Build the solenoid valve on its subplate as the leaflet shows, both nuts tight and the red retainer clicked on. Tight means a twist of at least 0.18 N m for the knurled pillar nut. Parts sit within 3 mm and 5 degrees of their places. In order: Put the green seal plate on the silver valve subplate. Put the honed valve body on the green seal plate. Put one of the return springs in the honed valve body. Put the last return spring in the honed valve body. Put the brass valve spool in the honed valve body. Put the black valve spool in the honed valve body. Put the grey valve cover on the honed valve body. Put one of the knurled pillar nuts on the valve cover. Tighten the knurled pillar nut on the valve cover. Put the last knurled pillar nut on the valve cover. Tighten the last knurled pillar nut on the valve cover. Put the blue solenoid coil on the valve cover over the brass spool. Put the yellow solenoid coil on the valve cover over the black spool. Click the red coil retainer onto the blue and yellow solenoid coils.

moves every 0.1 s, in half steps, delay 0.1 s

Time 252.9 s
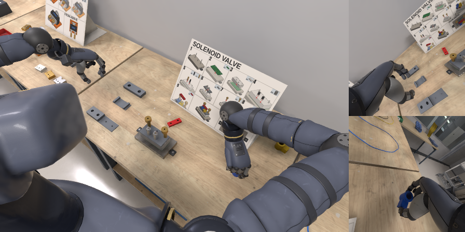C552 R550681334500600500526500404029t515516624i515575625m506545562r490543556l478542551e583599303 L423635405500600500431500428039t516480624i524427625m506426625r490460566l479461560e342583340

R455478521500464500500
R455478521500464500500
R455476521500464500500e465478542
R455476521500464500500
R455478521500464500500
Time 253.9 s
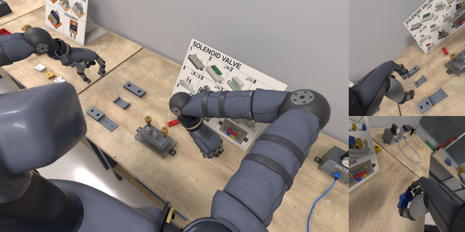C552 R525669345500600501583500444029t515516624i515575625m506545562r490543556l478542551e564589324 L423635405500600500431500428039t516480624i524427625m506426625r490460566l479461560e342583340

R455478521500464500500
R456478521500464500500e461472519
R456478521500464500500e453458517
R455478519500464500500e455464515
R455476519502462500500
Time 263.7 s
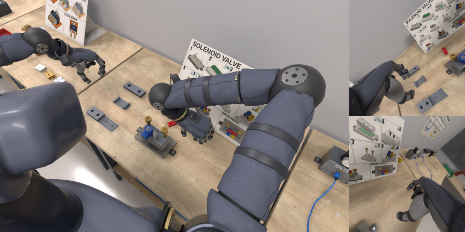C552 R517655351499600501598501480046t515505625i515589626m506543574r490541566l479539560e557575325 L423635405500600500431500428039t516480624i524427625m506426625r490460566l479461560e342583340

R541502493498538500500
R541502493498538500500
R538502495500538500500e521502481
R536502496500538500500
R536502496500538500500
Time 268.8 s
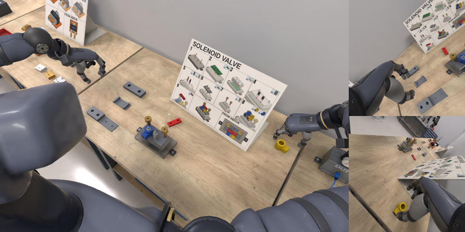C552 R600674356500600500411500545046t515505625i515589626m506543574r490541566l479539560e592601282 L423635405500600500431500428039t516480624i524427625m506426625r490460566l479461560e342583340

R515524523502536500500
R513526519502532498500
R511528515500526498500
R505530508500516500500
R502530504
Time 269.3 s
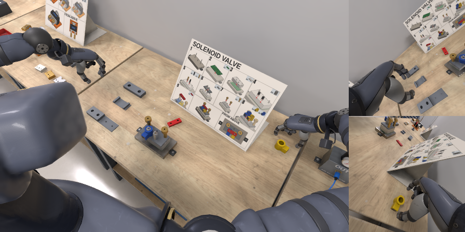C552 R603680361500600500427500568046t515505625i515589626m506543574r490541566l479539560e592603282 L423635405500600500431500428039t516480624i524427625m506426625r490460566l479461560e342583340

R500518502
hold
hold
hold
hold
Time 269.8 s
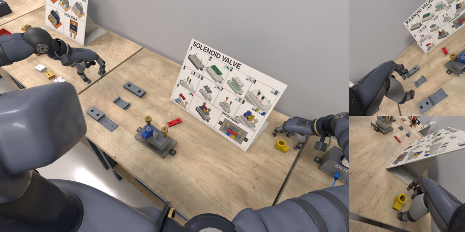C552 R603684362500600500428500570046t515505625i515589626m506543574r490541566l479539560e592605283 L423635405500600500431500428039t516480624i524427625m506426625r490460566l479461560e342583340

hold
R500522498500504500500
R498540496500508500500
R498540498500506500500
R500530498500504498500
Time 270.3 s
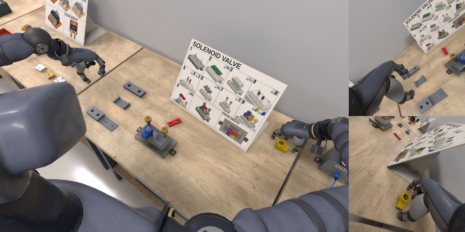C552 R603691362500600500431500572046t515505625i515589626m506543574r490541566l479539560e592607284 L423635405500600500431500428039t516480624i524427625m506426625r490460566l479461560e342583340

R500516498
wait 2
R500500500
hold
Rt500504500i500495500
hold
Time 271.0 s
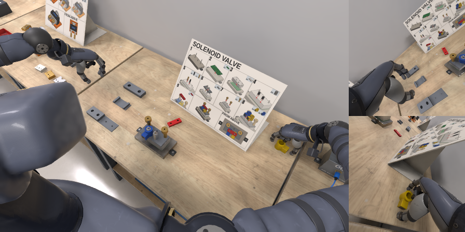C552 R603693361501600500432501573046t515505625i515589626m506543574r490541566l479539560e591608284 L423635405500600500431500428039t516480624i524427625m506426625r490460566l479461560e342583340

Rt500504500i500495500
Rt500503500i500495500
Rt500503500i500495500
Rt500503500i500495500
Rt500503500i500495500
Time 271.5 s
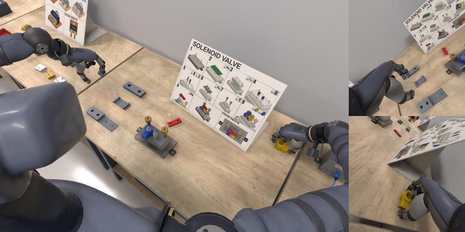C552 R603693361501600500432501573035t515511625i516580626m506543574r490541566l479539560e591608284 L423635405500600500431500428039t516480624i524427625m506426625r490460566l479461560e342583340

Rt500503500i500495500
Rt500504500i500495500
Rt500499500i500499500
Rt500506499i500493499m500500499r500500499l500500499
Rt501513498i501487497m500500497r500500497l501500497
Rt501518497i501483496
Ri502484497m500500497r500500497l501501497
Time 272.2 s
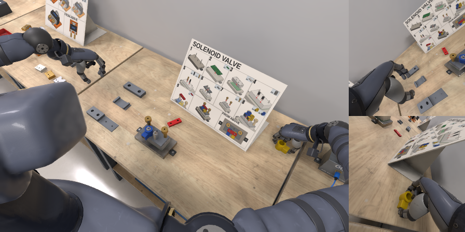C552 R603693361501600500432501573030t515514624i515574625m506543572r490540564l479539558e591608284 L423635405500600500431500428039t516480624i524427625m506426625r490460566l479461560e342583340

Rt501519497i502483496m500500497r500500497
Rm500500497r500500497l500500498
Ri502482496m500500497r500500497l500500498
hold
Rm500500497r500501497l500501498
R498488498500498500500
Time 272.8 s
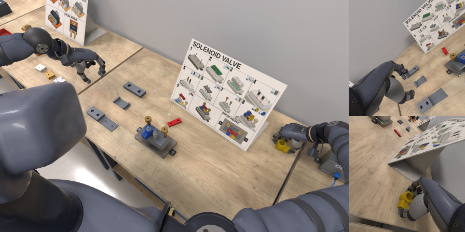C552 R603693361501600500432501573029t515515624i515574625m506543567r490540559l479540554e591608284 L423635405500600500431500428039t516480624i524427625m506426625r490460566l479461560e342583340

R496470496500494500500m500500497l500501498
R495458490500484500500m500501498r499501499
R489456481500472500500
R487458477500466502500
R488460475500464502500m500501499r500501499l500501499
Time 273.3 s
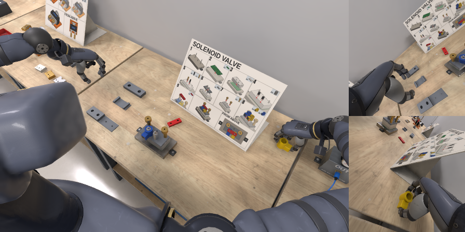C552 R602685359501600500423501564029t515515624i515574625m506544563r490542557l478541551e592605281 L423635405500600500431500428039t516480624i524427625m506426625r490460566l479461560e342583340

R488460475500462500500
R486458475498462500500
R484460475498462500500
R484462477500462500500
R483462479500462500500
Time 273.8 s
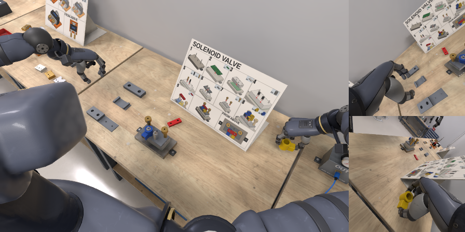C552 R598674352501600500406501533030t515515624i515574625m506545562r490543556l478542550e593601280 L423635405500600500431500428039t516480624i524427625m506426625r490460566l479461560e342583340

R483466481498464500500
R481468483498464500500
R479470485498462502500
R477474486498462502500
R477476488500464500500
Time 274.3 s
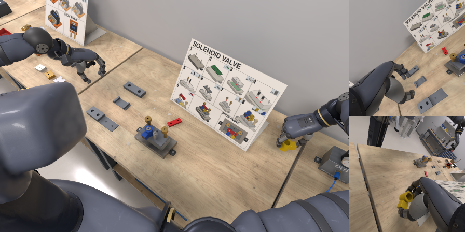C552 R593665347500600500400500498030t515515624i515574625m506545562r490543556l478542550e592598280 L423635405500600500431500428039t516480624i524427625m506426625r490460566l479461560e342583340

R475478490500464500500
R473480490498462500500
R472482492498462500500e495486518
R472482496500464500500e495486516
R470484496500464500500e495488516
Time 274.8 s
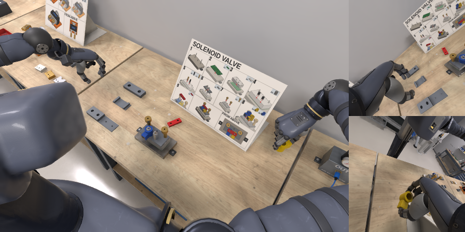C552 R586659344501600500407500463030t515515624i515574625m506545562r490543556l478542550e591596283 L423635405500600500431500428039t516480624i524427625m506426625r490460566l479461560e342583340

R470486496500462500500
R470488496500462500500
R468488498500462500500
R468490500498464500500
R466490502498464500500
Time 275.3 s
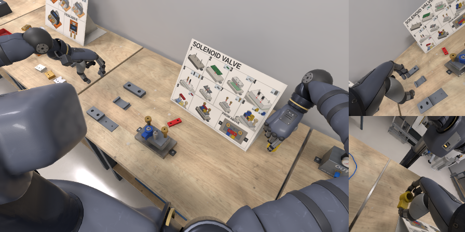C552 R578656343501600501426501432030t515515624i515574625m506545562r490543556l478542550e590593287 L423635405500600500431500428039t516480624i524427625m506426625r490460566l479461560e342583340

R466492502500462500500
R466492502500462500500
R466492502500464500500
R466492502500464500500
R468492500500464500500e489484521
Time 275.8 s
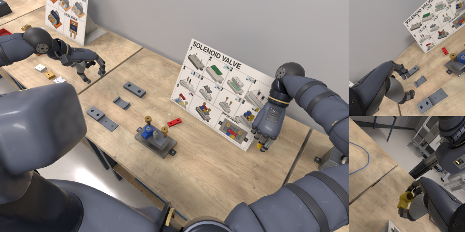C552 R568653343501600501458501409030t515515624i515574625m506545562r490543556l478542550e587591293 L423635405500600500431500428039t516480624i524427625m506426625r490460566l479461560e342583340

R466492502500462500500
R466492502500462500500
R466492502500464500500
R468492500500464500500
R468492500500462500500
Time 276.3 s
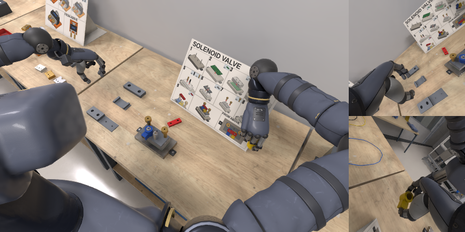C552 R559652344501600501489501401030t515515624i515574625m506545562r490543556l478542550e585588298 L423635405500600500431500428039t516480624i524427625m506426625r490460566l479461560e342583340

R466492502500462500500e480470523
R466492502500464500500e476466526
R466492502500464500500
R466492502500464500500
R468492502500464500500e481480521
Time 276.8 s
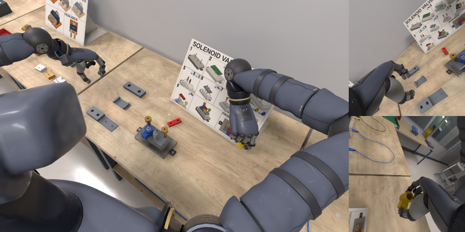C552 R550650344501600501524501403030t515515624i515574625m506545562r490543556l478542550e580582304 L423635405500600500431500428039t516480624i524427625m506426625r490460566l479461560e342583340

R468492500500462500500t500518497e475466520
R466492500500462500500e477472518
R466492502500464500500e481484517
R466492502500464500500e481488517
R466492500500462500500e479482517
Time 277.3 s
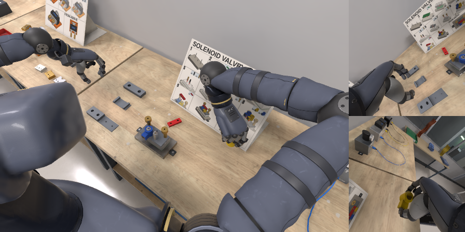C552 R541648344500600502557501418030t514515624i515574625m506545562r490543556l478542550e574576309 L423636405500600500431500428039t516480624i524427625m506426625r490460566l479461560e342583340

R468492502500462500500e473468514
R466494502500464500500e471468514
R466494502500464500500e477480515
R464494504500462502500e481488515
R466496504500462502500
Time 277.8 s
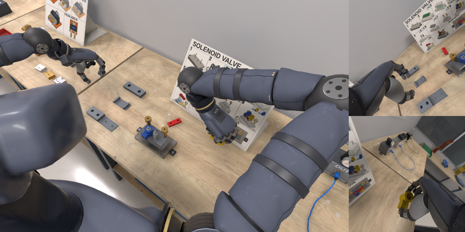C552 R532646345500600502582501443030t514515624i515574625m506545562r490543556l478542550e567570313 L423635405500600500431500428039t516480624i524427625m506426625r490460566l479461560e342583340

R466498504502464500500
R464498506502464500500
R461498507500462500500
R459500509500462500500
R459504509500464500500
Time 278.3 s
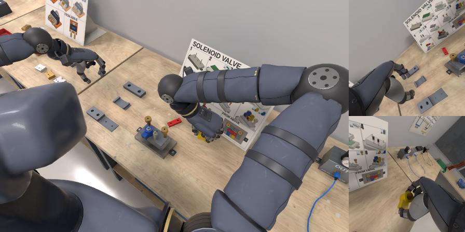C552 R521645346499600502597501476030t514515624i515574625m506545562r490543556l478542550e561568318 L423635405500600500431500428039t516480624i524427625m506426625r490460566l479461560e342583340

R459506511500464500500
R459506513500462500500
R457510513500462502500e471496518
R455512515502462502500
R465510514502472500500
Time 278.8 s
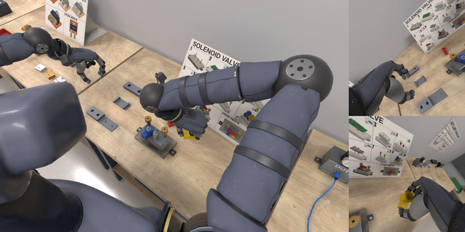C552 R510647349498600501599501512030t514515624i515574625m506545562r490543556l478542550e554568324 L423635405500600500431500428039t516480624i524427625m506426625r490460566l479461560e342583340

R484504507500488500500
hold
R502500500
hold
hold
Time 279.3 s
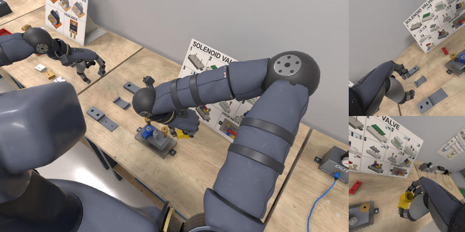C552 R505649351498600501597501524030t514515624i515574625m506545562r490543556l478542550e551568326 L423635405500600500431500428039t516480624i524427625m506426625r490460566l479461560e342583340

R477508511500484500500
R454520523500468500500
R446524526500462500500t502518497
R446524526500462500500
R446526528502462500500
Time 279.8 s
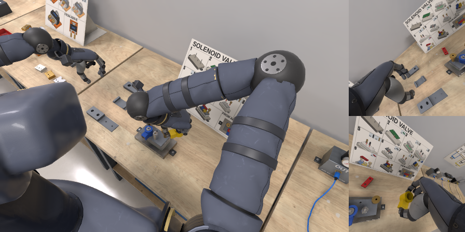C552 R497652355498600500591501542030t514515624i515574625m506545562r490543556l478542550e545570330 L423636405500600500431500428039t516480624i524427625m506426625r490460566l479461560e342583340

R448526527502462502500
R450524527500464502500
R450524527500464500500
R454522523502468500500
R463520518502474502500
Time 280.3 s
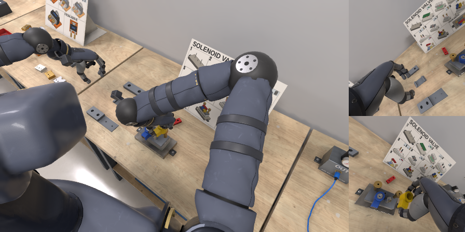C552 R483660363498600500570502571030t515515624i515574625m506545562r490543556l478542550e537575335 L423635405500600500431500428039t516480624i524427625m506426625r490460566l479461560e342583340

R475520510500482502500
R490520505500492500500
R498514502
R500504500
hold
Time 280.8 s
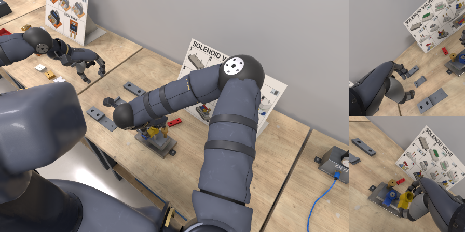C552 R477665366498600500560502580030t515515624i515574625m506545562r490543556l478542550e533578338 L423635405500600500431500428039t516480624i524427625m506426625r490460566l479461560e342583340

hold
hold
R500514500500498500500
R498528502
R498528502
R500520500e504518504
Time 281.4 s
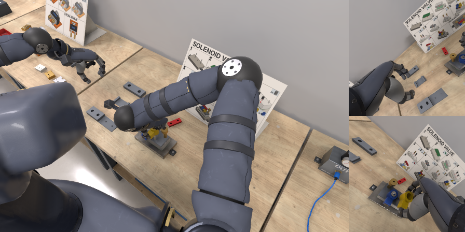C552 R476668366498600500559501581030t515515624i515574625m506545562r490543556l478542550e532580339 L423635405500600500431500428039t516480624i524427625m506426625r490460566l479461560e342583340

Re506516502
R500502498
hold
hold
hold
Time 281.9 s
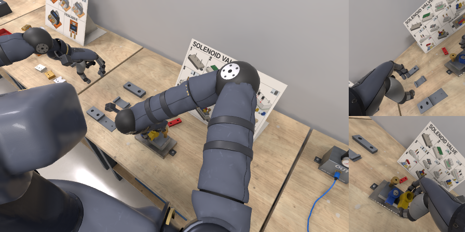C552 R476671366498600500559502581029t515515624i515574625m506545562r490543556l478542550e533584339 L423635405500600500431500428039t516480624i524427625m506426625r490460566l479461560e342583340

R500502502494498494500
R498506502489498487500
R496510502485500481500
R494512504482500475500e459518513
R494514504480500473500e461538515
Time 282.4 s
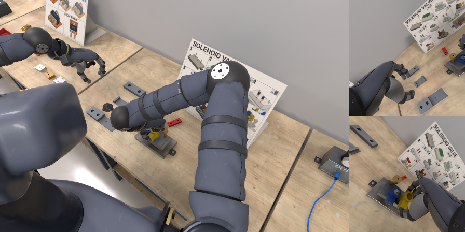C552 R476673366509599491559502581030t515515624i515574625m506545562r490543556l478542550e528584341 L423635405500600500431500428039t516480624i524427625m506426625r490460566l479461560e342583340

R496514504480500473500e467544514
R496514502482498475500e465546512
R496514502484498477500e467548510
R498512502487500481500e474540506
R498512502491500487500e482528503
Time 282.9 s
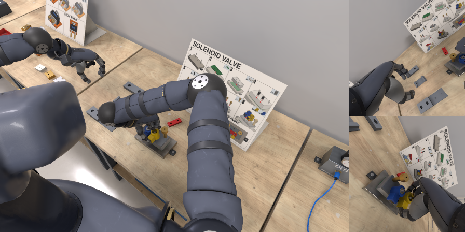C552 R476676366532591474559502581029t516515624i515574625m506545562r490543556l478542550e518596344 L423635405500600500431500428039t516480624i524427625m506426625r490460566l479461560e342583340

R498512500493500491500e488524501
R500510500494500494500e490524501 Le500496500
R500508500e494518502
R500504500500500498500
hold
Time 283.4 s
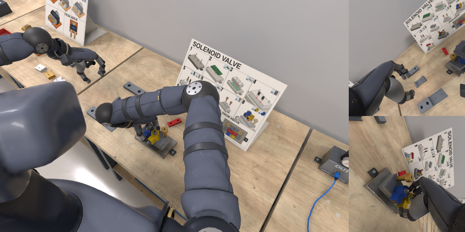C552 R476678366538587470559502581029t516515624i515574625m506545562r490543556l478542550e514602345 L423635405500600500431500428039t516480624i524427625m506426625r490460566l479461560e342583340

hold
Rt500513499i501487498
Rt500504500i500496500
Rt500499500i500501500
Rt500498500i500502500
Rt500497500i500503500
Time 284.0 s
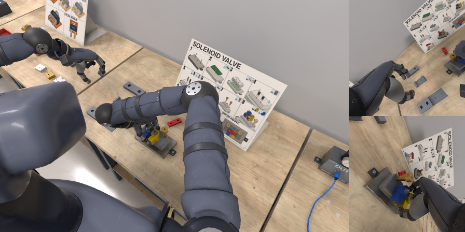C552 R476678366538587470559502581031t515514624i515575625m506545562r490543556l478542550e514602345 L423635405500600500431500428039t516480624i524427625m506426625r490460566l479461560e342583340

Rt500496500i500504500
Ri500506500m500499505r500500503l500498504
Rt500499500i500505500m500498507r500499504l500499503
Rm500498507r500498507l501498505
Ri500502500m500500506r500499504l501499503
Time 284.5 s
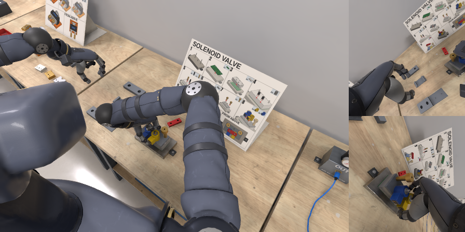C552 R476678366539587470559502581038t515510624i515581625m506544567r490542559l478540553e514602345 L423635405500600500431500428039t516480624i524427625m506426625r490460566l479461560e342583340

Rm500500504r500501503
Rm500501503r500500502l500500502
Rr500500502
Rm500500501l500500502
Rr500499501
R500496500t500504500i500496500r500499502l501500502
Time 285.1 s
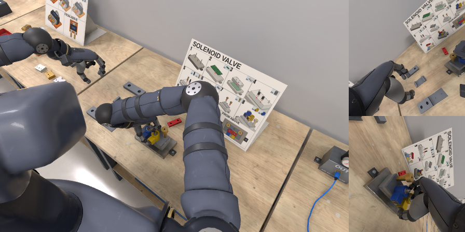C552 R476678366538587470559502581038t516510624i515583625m506544574r490541565l478539558e514602345 L423635405500600500431500428039t516480624i524427625m506426625r490460566l479461560e342583340

R500472498t500505500i500495500r500499501e516504499
R502448500500498502500i500495500e526508500
R509440509502490504500t500504500i500495500e536484496
R515442517503480508500t499504500i500496500
R519458521505472512500i500497500e547442489
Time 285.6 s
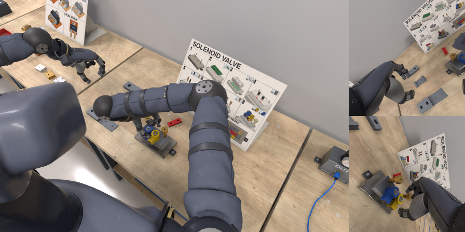C552 R477668368538588473554503584029t515516624i515576625m506543574r490540566l479539560e519601344 L423636405500600500431500428039t516480624i524427625m506426625r490460566l479461560e342583340

R522476526505468514500t500503500i500495500e553446485
R522486528505466514500t501514498i501485497m500500498r500501498l500500498
R522488528507466515500t500501500i500501500m500500501r500501500l500499500
R524492528507468516500m500500501r500500501e570502479
R524498530505468516500l500500501e576512475
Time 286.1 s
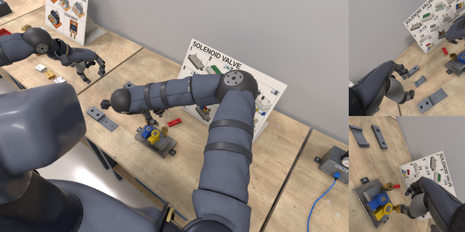C552 R482662376532594489525503597018t515523624i516570625m506543574r490541565l479539559e534591340 L423635405500600500431500428039t516480624i524427625m506426625r490460566l479461560e342583340

R524506530503466516500
R524514528503466516500
R524528528501466516500
R524538530501466516500
R526546530499468516500
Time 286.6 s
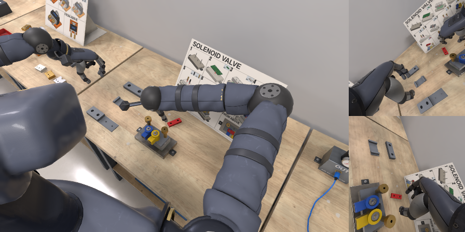C552 R488666384519598499493503600025t515519624i515575625m506543574r490540566l479539560e553595333 L423635405500600500431500428039t516480624i524427625m506426625r490460566l479461560e342583340

R526550530499468518500
R524552530499466518500
R524552530497468516500
R520550527497472514500
R517548521499478512500
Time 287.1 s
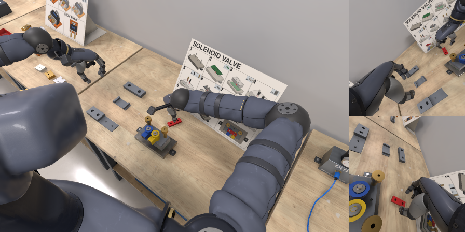C552 R494681393503600500460502592025t515519624i515575625m506543574r490540566l479539560e564605326 L423635405500600500431500428039t516480624i524427625m506426625r490460566l479461560e342583340

R509542511499488508500
R504530504
R500516500
hold
hold
